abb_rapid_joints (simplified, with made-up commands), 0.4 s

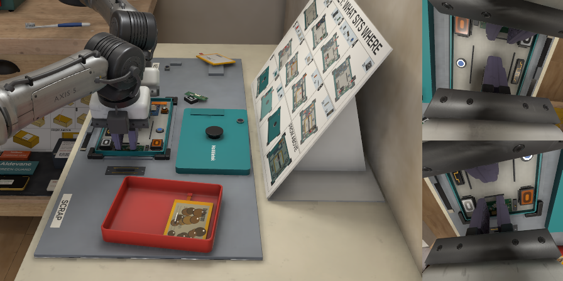R joints 82 10 -87 74 91 -78 -36, 576 48 34, -4 24 -97, 99 16 0, 16. L joints 80 38 -86 94 93 -65 -28, 570 111 31, 7 -43 -90, -99 -16 0, 0. Torso joints 279. Base. Camera 850 -690 518, -13 84 -53, 99 16 1
T_ROB_R: MoveAbsJ [82.4,10.4,-87.0,74.3,90.5,-78.3,-36.2], v10, fine, tool0;
T_ROB_R: g_MoveTo 15.5;
T_ROB_L: MoveAbsJ [79.7,37.6,-86.3,93.8,93.3,-64.6,-27.6], v10, fine, tool0;
T_ROB_L: g_MoveTo 0.0;
Set_torso [279.1];
Set_base [0.0,0.0,0.0];

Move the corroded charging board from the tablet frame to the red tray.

T_ROB_R: MoveAbsJ [82.0,10.5,-87.1,74.6,90.2,-78.0,-35.9], v20, fine, tool0;
T_ROB_L: MoveAbsJ [79.1,37.4,-86.6,93.5,92.8,-64.4,-27.7], v20, fine, tool0;
T_ROB_L: g_MoveTo 0.3;
Set_base [0.0,-0.1,0.0];
